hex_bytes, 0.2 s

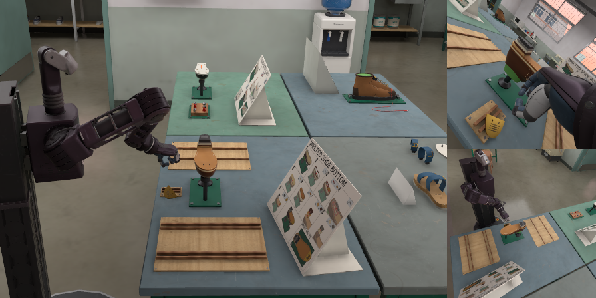R -174 849 1719, 20 96 18, 91 -25 33, 2, tips 14 25 90, 16 44 92, 5 36 62, -9 34 56, -18 33 50. Base. Camera 970, 1 41 91, 100 -2 0

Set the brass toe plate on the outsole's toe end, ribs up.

800800800800800800FF67FF8387FF7F88017F680080080080D804801800800800800800800
